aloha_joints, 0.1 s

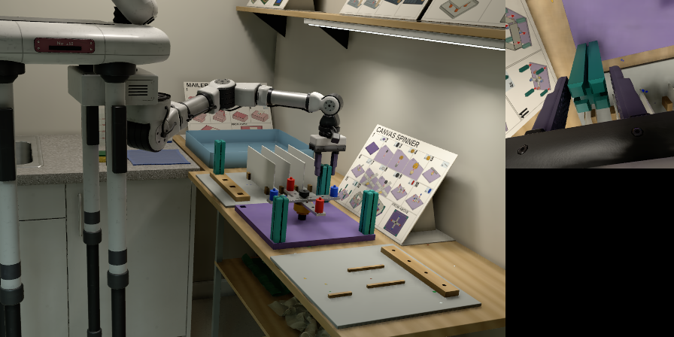R joints -34 103 93 81 77 89 50, 824 -66 124, 0 0 -100, -99 11 0, 44. Torso joints 687. Base. Camera -265 -1623 644, 45 85 -27, 89 -45 6
[-0.601, 1.790, 1.620, 1.414, 1.345, 1.560, 0.872, 0.40, 0.687, 0.000, 0.000, 0.000]

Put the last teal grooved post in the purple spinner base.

[-0.601, 1.807, 1.606, 1.407, 1.332, 1.577, 0.876, 0.40, 0.687, 0.000, 0.000, 0.000]
